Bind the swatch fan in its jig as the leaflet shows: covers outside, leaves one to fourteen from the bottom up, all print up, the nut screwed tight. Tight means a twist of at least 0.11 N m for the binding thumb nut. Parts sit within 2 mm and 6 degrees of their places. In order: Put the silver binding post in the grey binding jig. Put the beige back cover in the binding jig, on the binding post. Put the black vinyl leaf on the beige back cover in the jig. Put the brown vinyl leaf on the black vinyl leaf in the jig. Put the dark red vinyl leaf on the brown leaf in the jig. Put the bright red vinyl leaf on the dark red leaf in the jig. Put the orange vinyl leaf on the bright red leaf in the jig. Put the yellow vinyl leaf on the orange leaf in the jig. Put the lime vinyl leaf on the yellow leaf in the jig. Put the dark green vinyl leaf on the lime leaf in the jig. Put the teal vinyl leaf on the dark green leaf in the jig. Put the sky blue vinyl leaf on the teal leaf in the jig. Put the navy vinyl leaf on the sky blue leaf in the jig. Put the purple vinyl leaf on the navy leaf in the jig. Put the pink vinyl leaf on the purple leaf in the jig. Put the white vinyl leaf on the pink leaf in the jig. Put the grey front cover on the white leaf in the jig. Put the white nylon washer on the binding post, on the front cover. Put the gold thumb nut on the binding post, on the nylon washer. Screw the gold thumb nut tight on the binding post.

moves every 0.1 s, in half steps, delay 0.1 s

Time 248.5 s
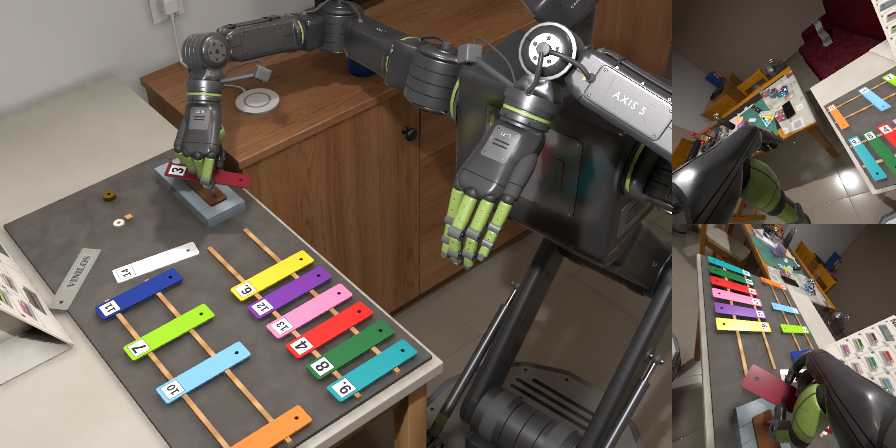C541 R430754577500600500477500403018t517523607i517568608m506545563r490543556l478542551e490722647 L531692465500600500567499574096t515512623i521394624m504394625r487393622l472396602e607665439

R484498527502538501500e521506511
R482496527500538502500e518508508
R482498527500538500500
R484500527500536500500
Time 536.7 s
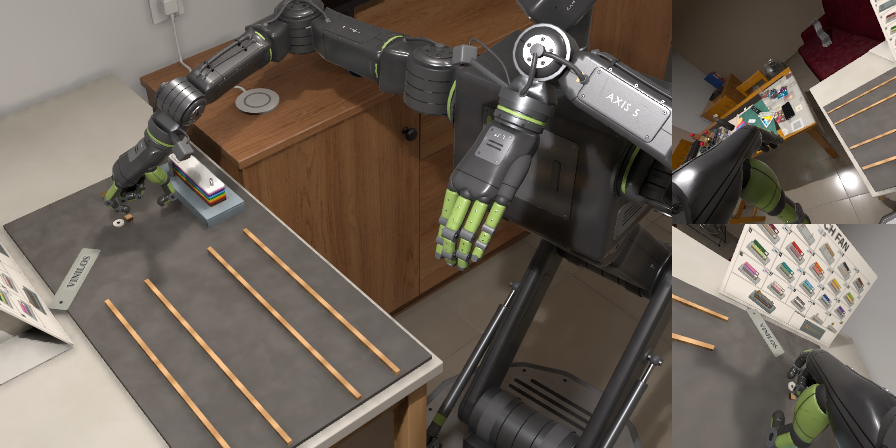C541 R394764565501600499402501479030t516516608i516578608m506544574r490540566l478539560e465710626 L530693465500600500567499574096t515512623i521394624m504394625r487393622l472396602e605666438

R434512426501534504500
R436512425500534502500e445488386
R438512427500534502500e454490382
R442508434500530502500
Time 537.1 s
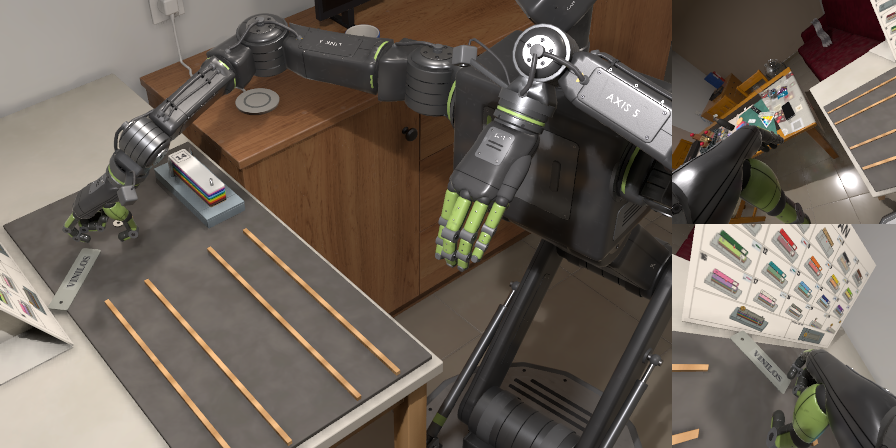C541 R380768548501600500400501505030t516516608i516578608m506544574r490540566l478539560e452708602 L530693465501600500567499574096t515512623i521394624m504394625r487393622l472396602e605665438

R457506451500522502500
R474504469500514502500
R489500488500508502500
hold
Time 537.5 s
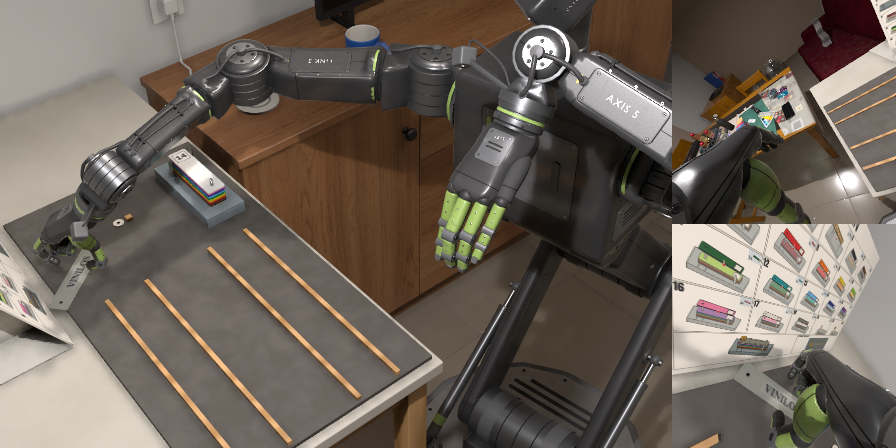C541 R371770539501600500402501519030t516516608i516578608m506544574r490540566l478539560e449709589 L530693465501600500567499574096t515512623i521394624m504394625r487393622l472396602e605665438

hold
R502496500
hold
hold
